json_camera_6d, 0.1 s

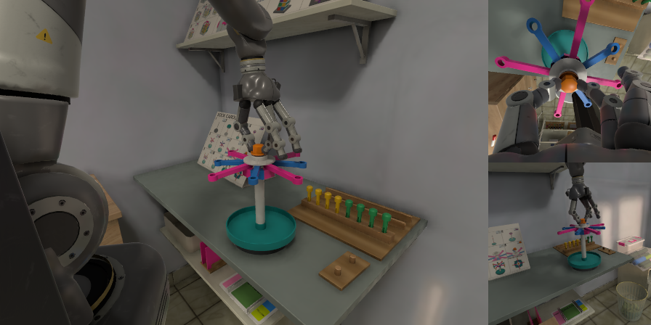R 38 -45 645, 9 96 28, 71 13 -69, 23, tips 0 -26 175, 30 94 176, 0 20 177, -30 95 177. Base. Camera 444, -4 -94 -33
{"arm": {"position": [0.038, -0.045, 0.645], "rotation": [0.699, -0.261, 0.666, 0.709, 0.132, -0.693], "gripper": 0.023, "thumb": [0.000, -0.026, 0.175], "index": [0.030, 0.094, 0.176], "middle": [0.000, 0.020, 0.177], "ring": [-0.030, 0.095, 0.177]}, "base": [0.000, 0.000, 0.000]}

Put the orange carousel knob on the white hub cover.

{"arm": {"position": [0.038, -0.044, 0.645], "rotation": [0.938, -0.149, 0.314, 0.342, 0.225, -0.912], "gripper": 0.008, "thumb": [0.000, 0.000, 0.164], "index": [0.030, 0.094, 0.176], "middle": [0.000, -0.017, 0.157], "ring": [-0.030, 0.095, 0.176]}, "base": [0.000, 0.000, 0.000]}
